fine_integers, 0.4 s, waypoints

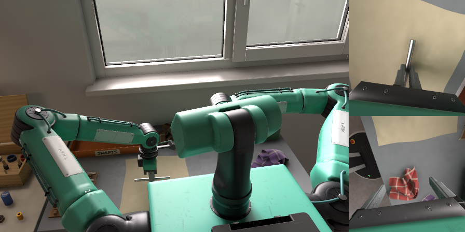R 457 -99 150, -1 0 -100, 100 -7 -1, 110. L 520 149 30, 1 0 -100, -100 8 -1, 11. Base. Camera -327 146 829, 85 -10 -52, -14 -99 -4
45733,-9901,15050,-22911,-21418,80,11000,52026,14894,2958,-21266,22981,-146,1122,0,0,0

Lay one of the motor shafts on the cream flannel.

45733,-9912,14366,-22918,-21421,89,11000,52030,14887,2260,-21270,22983,-152,4,0,0,0
